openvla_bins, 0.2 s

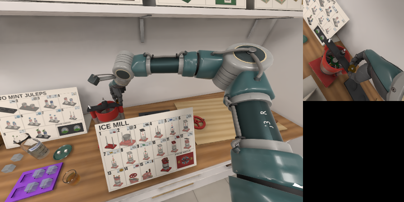R -164 -3 506, 0 79 61, -63 -47 61, 20, tips 16 29 124, 25 64 126, 7 66 126, -10 41 57, -22 42 51. Base. Head -14 37. Camera 571, 0 -79 -61

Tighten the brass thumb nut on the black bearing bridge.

127 128 128 127 187 174 16 128 128 128 128 128 128 128 128 128 128 128 128 128 128 128 128 128 128 128 128
